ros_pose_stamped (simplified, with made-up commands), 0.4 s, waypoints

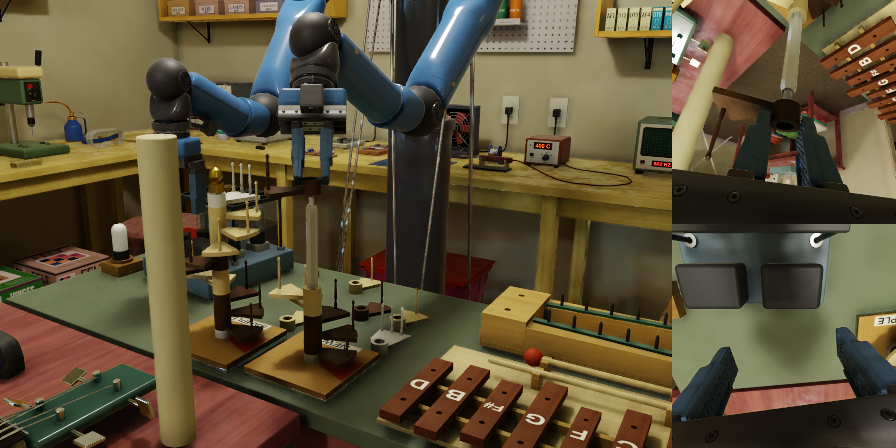R 610 -188 185, 0 0 -100, 0 100 0, 94. L 734 181 296, 52 28 -81, -48 88 0, 27. Camera 1472 629 461, -84 -47 -26, -49 87 0
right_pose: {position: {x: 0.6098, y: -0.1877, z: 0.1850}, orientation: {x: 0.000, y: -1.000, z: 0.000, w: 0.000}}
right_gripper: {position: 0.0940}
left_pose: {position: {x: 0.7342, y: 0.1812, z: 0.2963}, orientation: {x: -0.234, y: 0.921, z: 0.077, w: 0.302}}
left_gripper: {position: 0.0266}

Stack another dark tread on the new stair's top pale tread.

right_pose: {position: {x: 0.6099, y: -0.1878, z: 0.1849}, orientation: {x: 0.000, y: -1.000, z: 0.000, w: 0.000}}
left_pose: {position: {x: 0.7339, y: 0.1804, z: 0.2745}, orientation: {x: -0.236, y: 0.920, z: 0.079, w: 0.302}}
left_gripper: {position: 0.0186}
